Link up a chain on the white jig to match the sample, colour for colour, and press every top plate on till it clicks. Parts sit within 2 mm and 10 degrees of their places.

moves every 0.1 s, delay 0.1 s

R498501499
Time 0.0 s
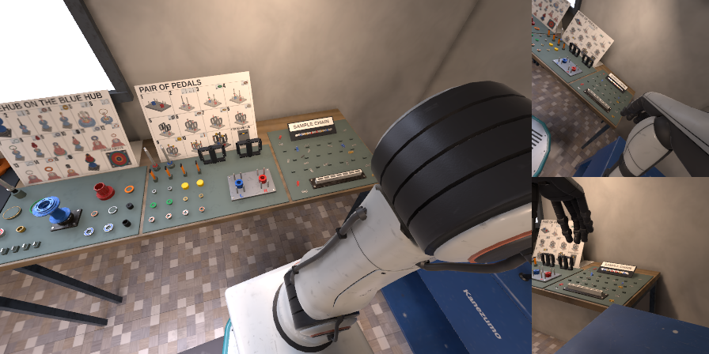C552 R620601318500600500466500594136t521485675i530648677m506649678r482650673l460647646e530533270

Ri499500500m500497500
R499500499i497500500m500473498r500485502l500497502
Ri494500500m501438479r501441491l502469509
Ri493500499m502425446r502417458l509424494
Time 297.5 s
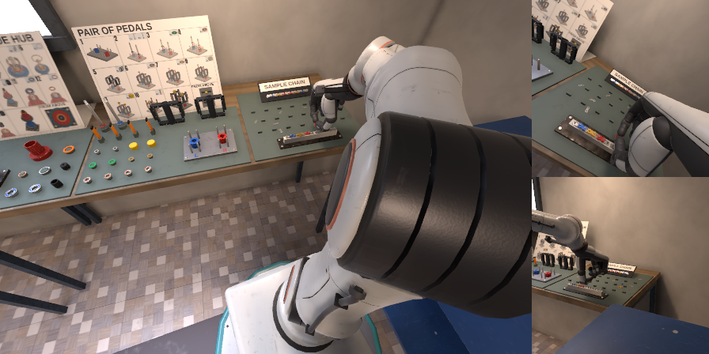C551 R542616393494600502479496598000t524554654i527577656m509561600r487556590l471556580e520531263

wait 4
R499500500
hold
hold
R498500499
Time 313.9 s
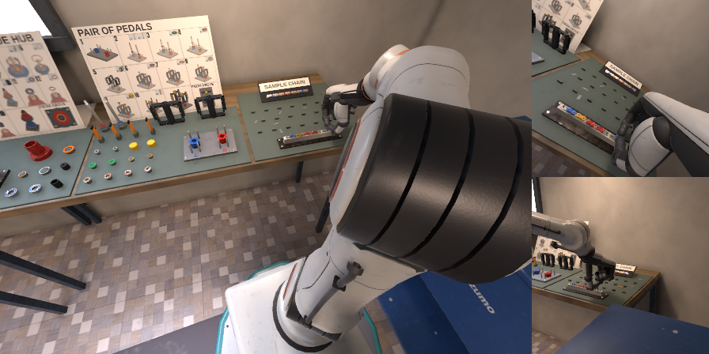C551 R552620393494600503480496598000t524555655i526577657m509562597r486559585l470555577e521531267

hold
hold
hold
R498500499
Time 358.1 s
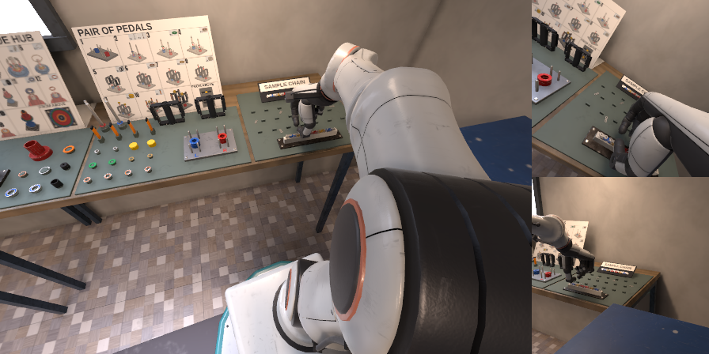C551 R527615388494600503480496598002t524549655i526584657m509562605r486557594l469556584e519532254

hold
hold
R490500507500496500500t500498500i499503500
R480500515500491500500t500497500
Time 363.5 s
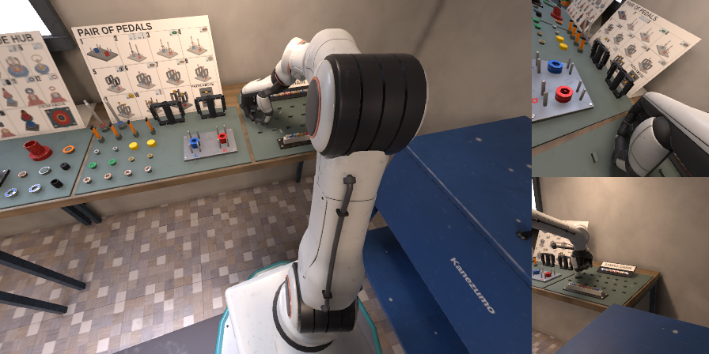C551 R490629415494600499426496567000t524555655i526577656m509562596r486557586l470558577e520536297

Rm500501497r499501497l500500497
R499502498
R499500498m500501498r500502498l500500499
R499498498
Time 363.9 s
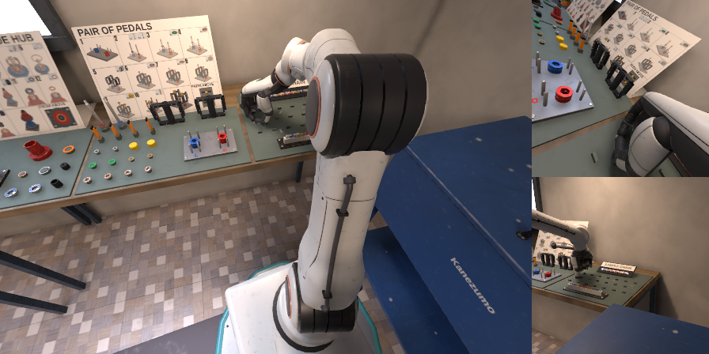C551 R490629415494600499426496567000t524555655i526577657m509563592r486558582l469558574e521536296

R499495499
R499492499
R500490499
R500489499
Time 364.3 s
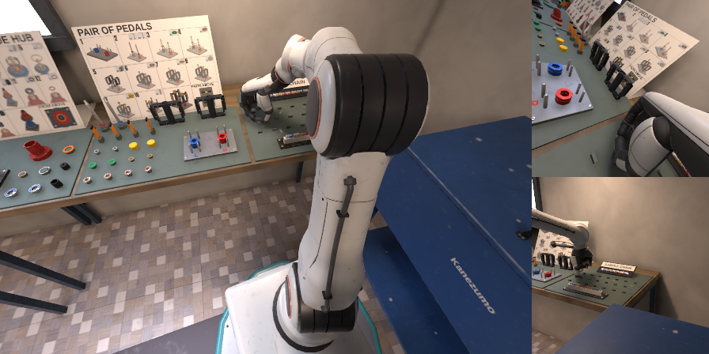C551 R490626414494600499426497567000t524555655i526577657m509563591r486560582l469558574e521536295

R499490499
R499493499
hold
hold
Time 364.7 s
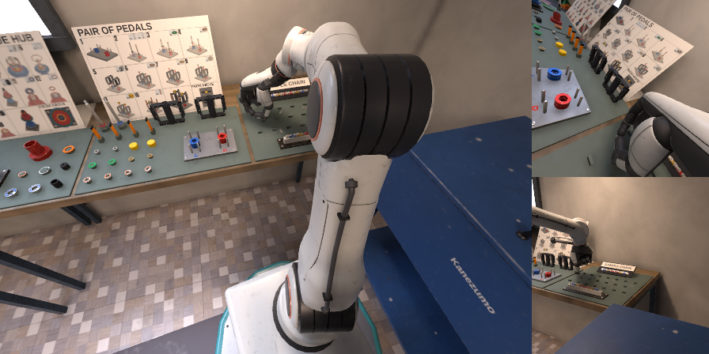C551 R490622414494600499426496567000t524555655i526577657m509563591r486560581l469558574e521535295

hold
hold
Rl501499501
hold
hold
Rl501499500
hold
Rl501500501
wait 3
R504492496500503500500
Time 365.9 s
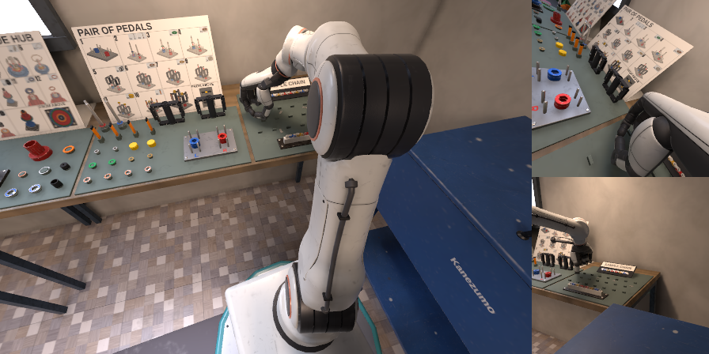C551 R490622414494600499426497567000t524555655i526577657m509563591r486560582l470557575e521535295

R511484492500507500500
R522484485500511500500
R532490480500515500500
R539496476500517500500
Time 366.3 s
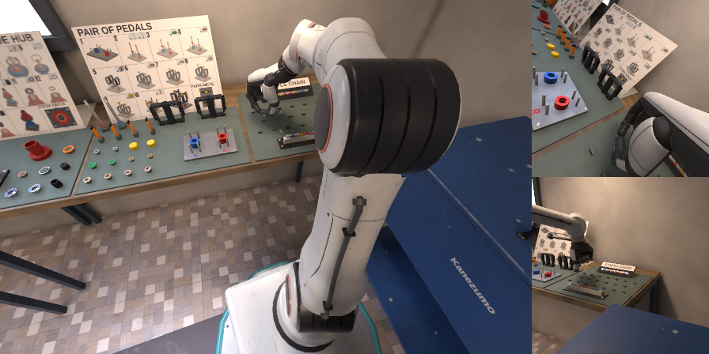C551 R500617409493600500438496578000t524555655i526577657m509563591r486560582l470557575e522533284

R542499474500518499500
R544501473499519499500
R543500474499518499500
R540501476499517498500
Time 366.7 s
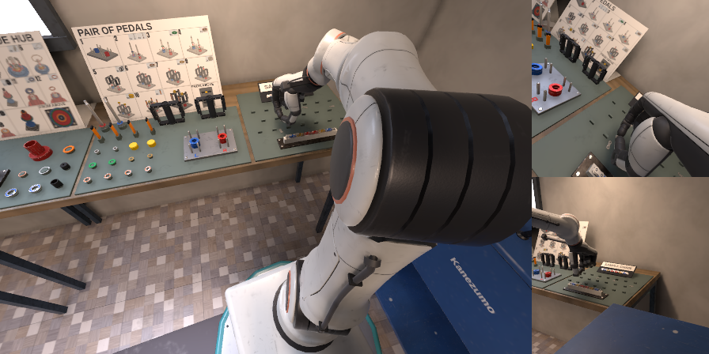C551 R519616398492600502461495592000t524555655i526577657m509563591r486560582l470557575e521531267

R535501479499515498500
R527501483499511498500
R519500488499507498500
R509501494
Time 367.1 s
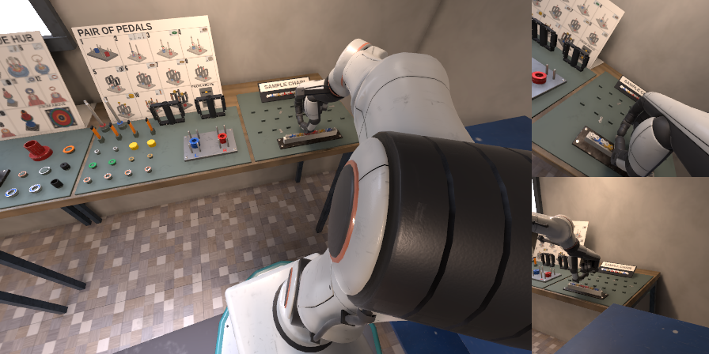C551 R531616391493600503478496598000t524555655i526577657m509563591r486560582l470557575e519532258

R502501498499501499500
hold
R499500500500500499500
hold
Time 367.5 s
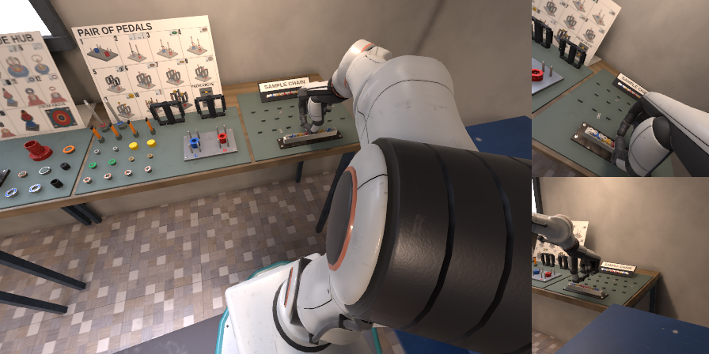C551 R532616390494600502479496598000t524555655i526577657m509563591r486560582l470557575e519532258

R498501499500500499500
R496504496
R494506493
R494508493500501500500
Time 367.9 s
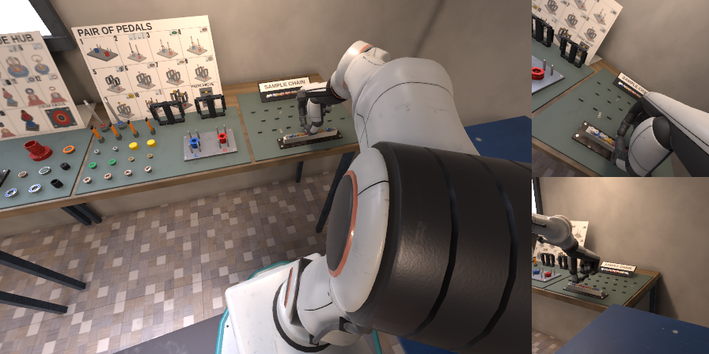C551 R531617389495600502479497598000t524555655i526577657m509563591r486560582l470557575e519532257

R496509495
R497507497
R498505499
hold
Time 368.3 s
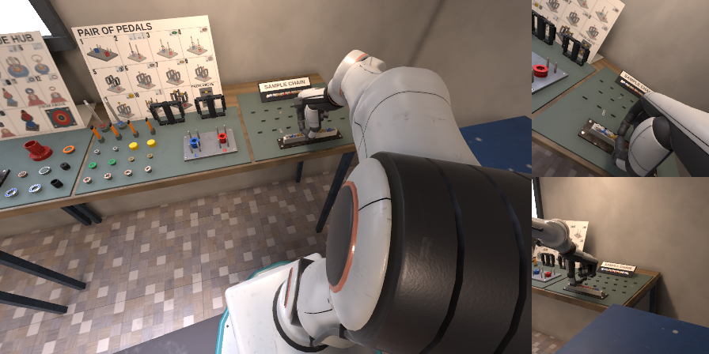C551 R531620388494600502480496598000t524555655i526577657m509563591r486560582l470557575e518532256

R498502499
R498501499
hold
hold
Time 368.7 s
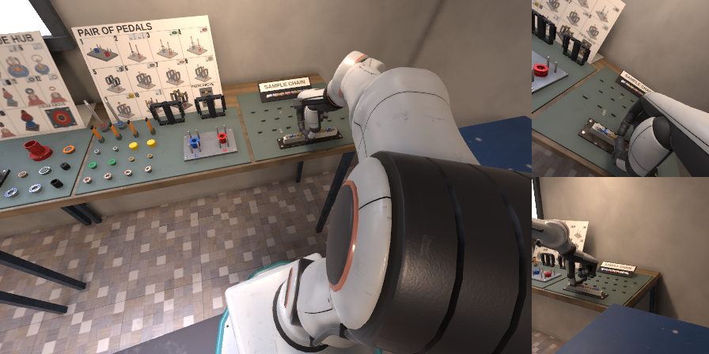C551 R531620388494600502480497598000t524555655i526577657m509563591r486560582l470557575e518532256

hold
hold
R498501500
hold
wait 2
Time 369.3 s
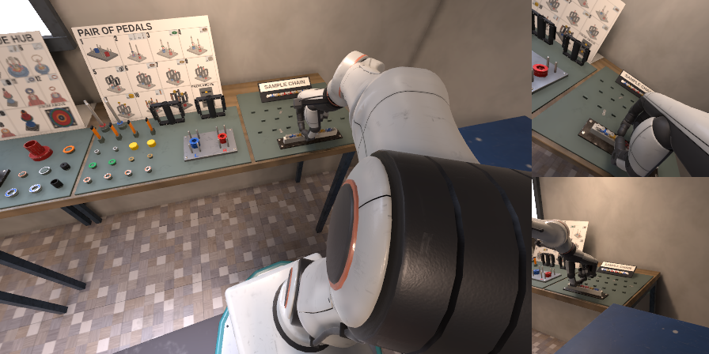C551 R531620388494600502480497598000t524555655i526577657m509563591r486560582l470557575e518532256

Rt500502499i500498499
Rt501500500i500499500
Rt500499500i500501500
Rt500498500i500502500
Rt500497500i500503500
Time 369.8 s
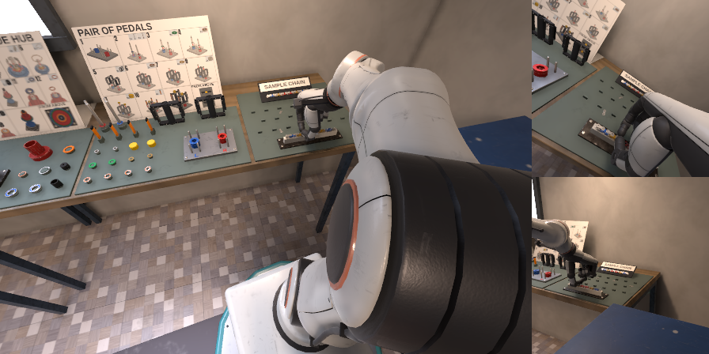C551 R530620388494600502480497598000t524554655i526577657m509563591r486560582l470557575e518532256

Rt500495500i499506500m500501504r500498504l500499502
Rt500497500m500501506r500496505
Rm499500506r500498508l500499507
Rm500496507r500500506
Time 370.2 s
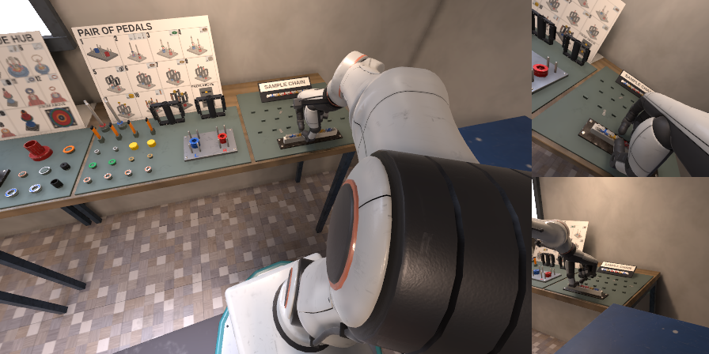C551 R530620388494600502480497598002t524550655i525583657m509564596r486557586l469556577e519532256

Rm500497506r499501505l501500505
Rm500499505r500500503
Rr500500502l500500502
R499498500m499501502l500500501
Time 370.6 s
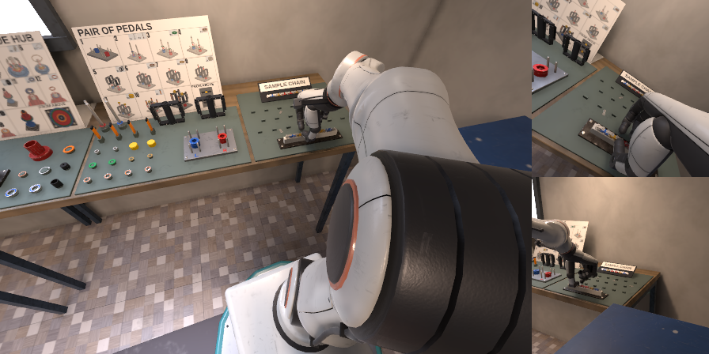C551 R530620388494600502480497598001t524550655i525584657m509561603r486557593l470556584e519532256

R500492500m500501502
R502489501m500501502
R506490504
R506493504
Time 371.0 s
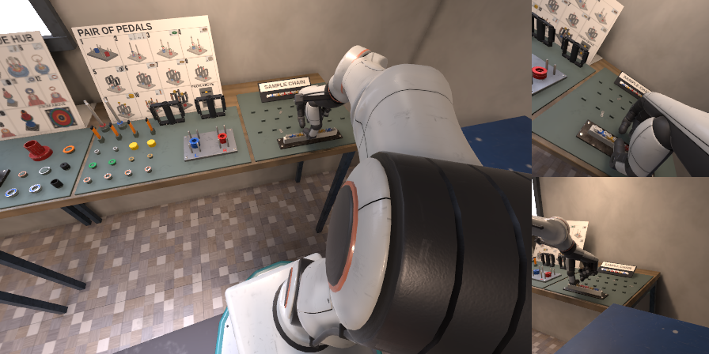C551 R532617389494600503480496598002t524550655i525584657m509562605r486557593l470556584e518532257

R503497502
hold
hold
hold
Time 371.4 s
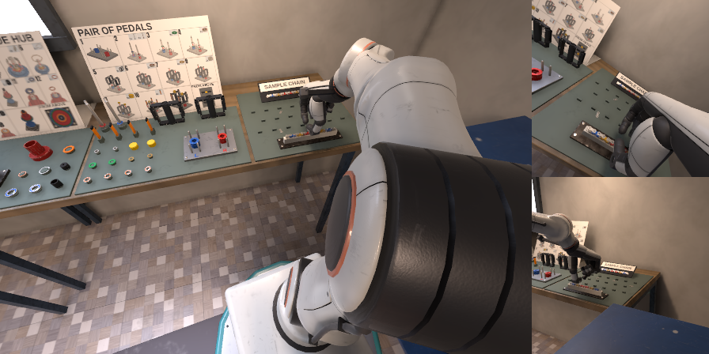C551 R533615390494600502480497598002t524550655i525584657m509562605r486557593l470556584e519532257

R505501509500497500500t500497500i500503500
R513501520500494500500
R520501530500492500500
R523501535500490500500
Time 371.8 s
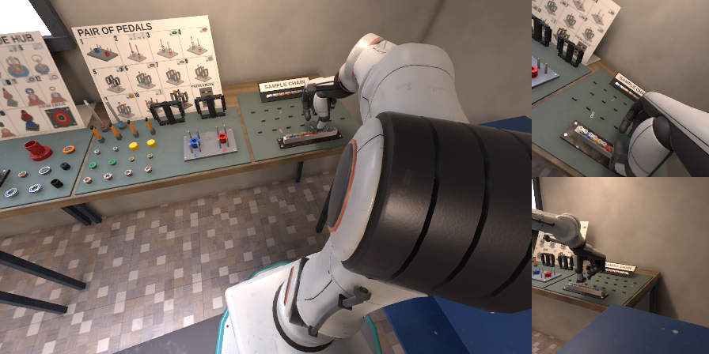C551 R539615398494600502472497596006t524547655i525587657m509562606r486557593l470556584e521531268

R526501539500488500500
R527501540501487500500
R528500541501487500500
R528500541501487500500
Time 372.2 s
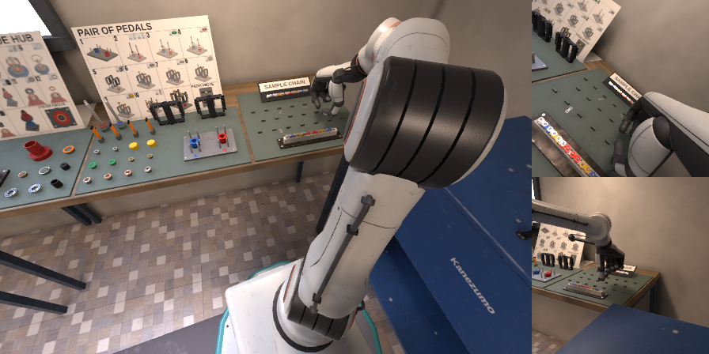C551 R551615415494600500454497589006t524547655i525587657m509562606r486557593l470556584e531535292

R527501539501488500500
R526501537501489500500
R524505534501489500500
R520510530500490500500
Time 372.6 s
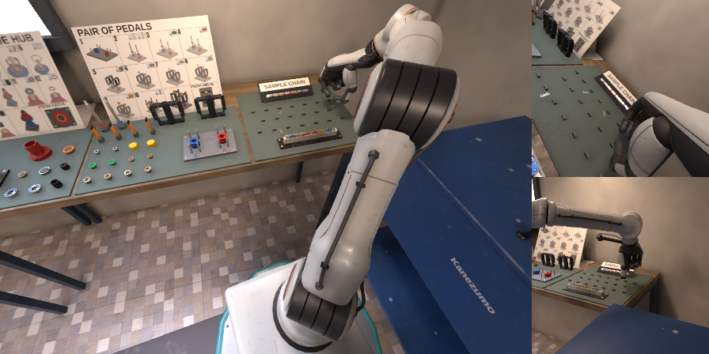C551 R563616432494600499438497578006t524547655i525587657m509562606r486557593l470556584e543548314

R514514521500493500500
R509515513501495500500
R504511505
hold
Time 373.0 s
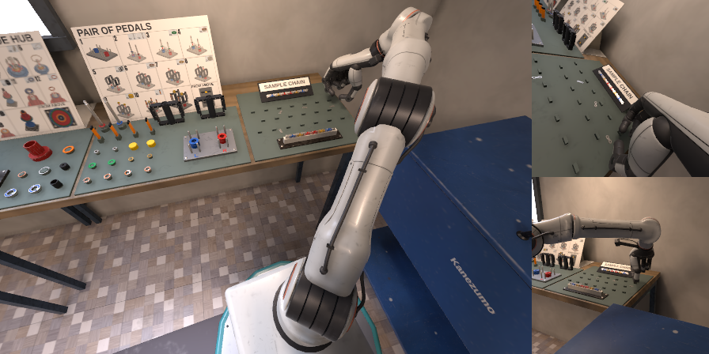C551 R568622438494600498432497573006t524547655i525587657m509562606r486557593l470556584e549558325

hold
R495503497
R491507495
R490510494
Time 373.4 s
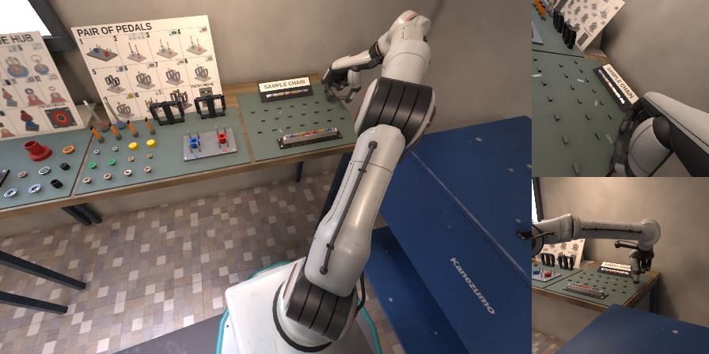C551 R566623438494600499432497573006t524547655i525587657m509562606r486557593l470556584e547556323

R491512495
R494513496
R497512497
R498508498
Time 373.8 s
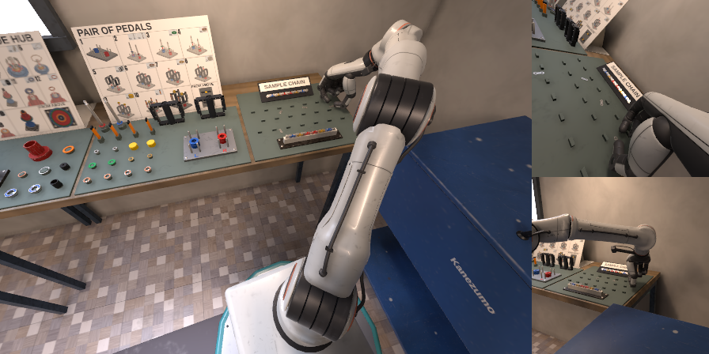C551 R564628437494600499432497573006t524547655i525587657m509562606r486557593l470556584e546555322

R499506498
hold
hold
Rt500506500i500495500
hold
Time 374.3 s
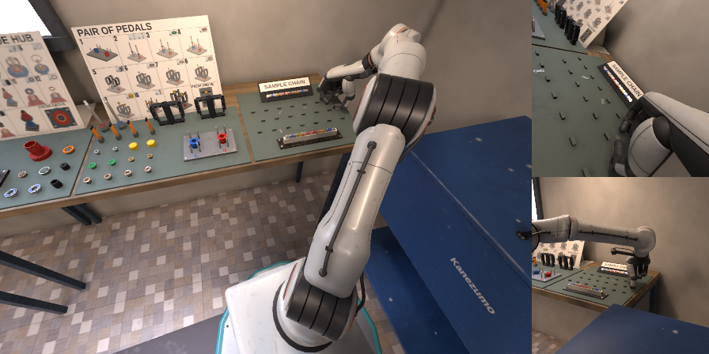C551 R564629437494600499432497573004t524548655i525586657m509562606r486557593l470556584e546555322

Ri500495500
Rt500503500i500495500
hold
Rt500503500i500495500
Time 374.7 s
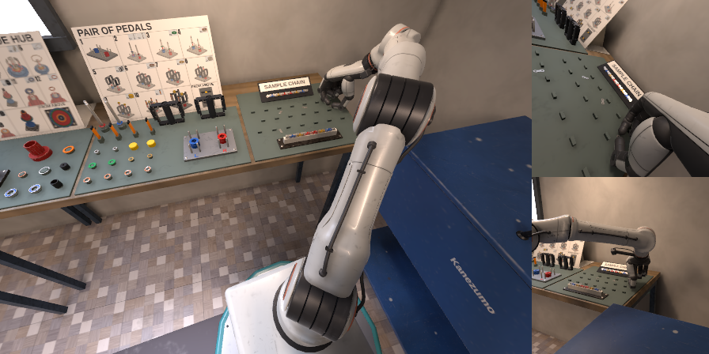C551 R564629437494600499432497573000t524554654i526580656m509562605r486557593l470556584e546555322

Rt500503500i500495500
Rt500503500
Rt500499500i500499500
Rt501502498i501498498m500500498r500500499l501500499
Rt501503498i501497498m500499495r500500496l501501496
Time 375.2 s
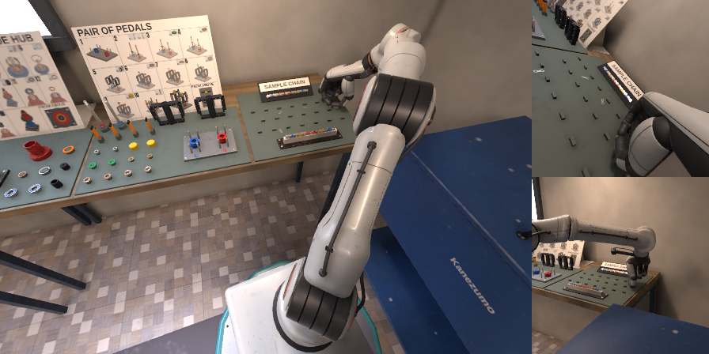C551 R564629437494600499432497573000t524555655i526577657m509562605r486557593l470556584e546555322

R499502498
Rm500500495r500500496l501501496
Rm500500495r500500496l500501497
Rr500500496l500501497
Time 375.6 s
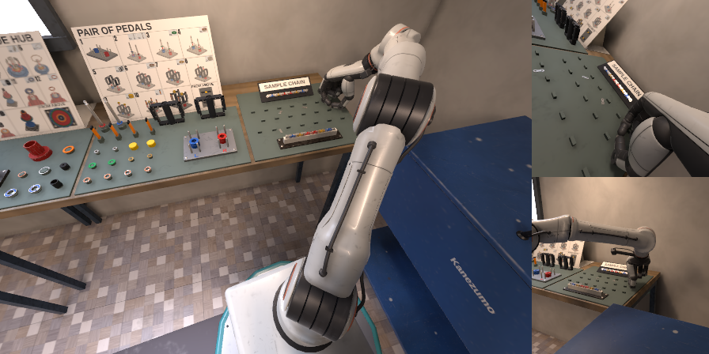C551 R564629437494600499432497573000t525555654i527577656m509561599r486557588l470557580e546555322

Rm500500496r500501496l500501497
hold
Rm500501497r499501497l500501497
hold
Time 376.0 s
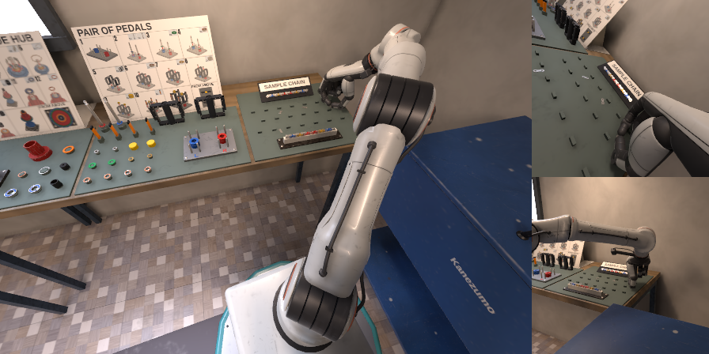C551 R564629437494600499432497573000t525555654i527577656m509561594r486558584l470558576e546555322

R499501498m500502498r499502498
R499500498
R499497498
R499494498
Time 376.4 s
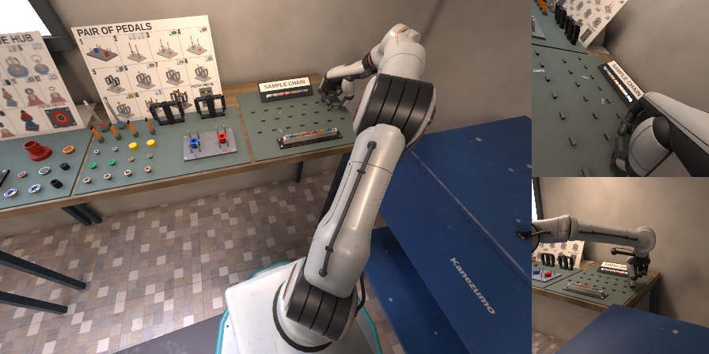C551 R564629437494600499432497573000t525555654i527577656m509564592r485560582l469559574e546555322

R499491499
R499490499
R498490498
R498490498
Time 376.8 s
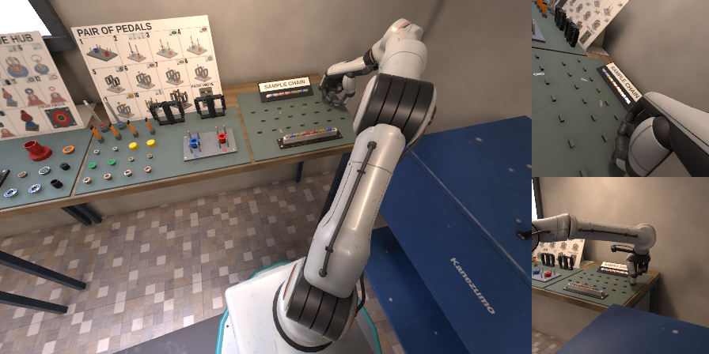C551 R564625437494600499432497573000t525555654i527577656m509564592r485560582l469559574e546554322

R499492498
hold
hold
hold
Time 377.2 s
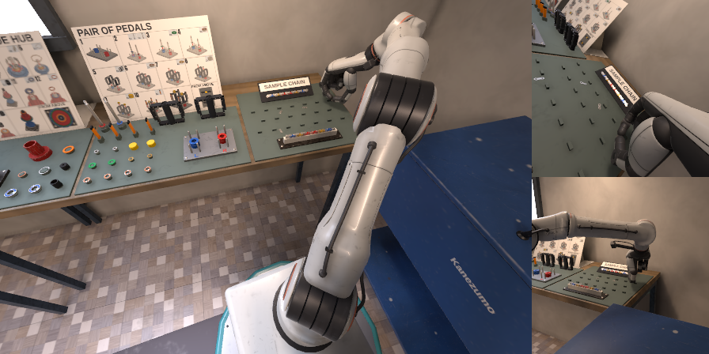C551 R564623437494600499432497573000t525555654i527577656m509564592r485560582l469559574e546554322

hold
hold
R499500498
hold
hold
R499500498l501499500
hold
hold
Rl501500501
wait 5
R497493494500502500500
R494486489500504500500
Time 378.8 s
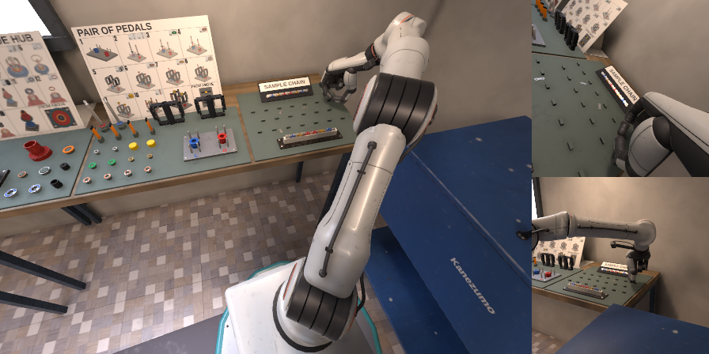C551 R564622436494600499432497573000t525555654i527577656m509564592r485560582l470558575e546553321

R489484480501507500500
R484489472500510500500
R479494464500512500500
R476498459500514499500
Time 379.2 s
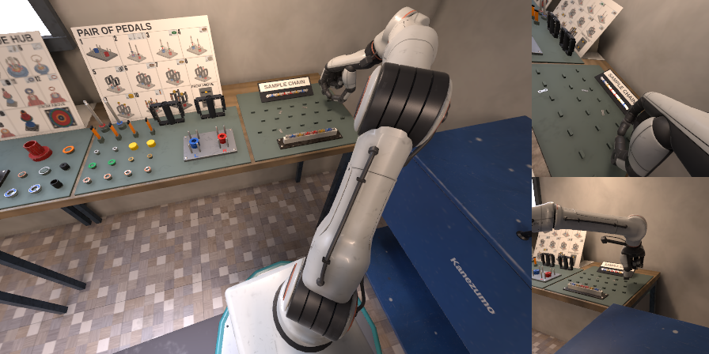C551 R559617427493600500442496581000t525555654i527577656m509564592r485560582l470558575e538541305

R475500457500514499500
R475500457500514500500
R475500457500514500500
R476500459499513500500
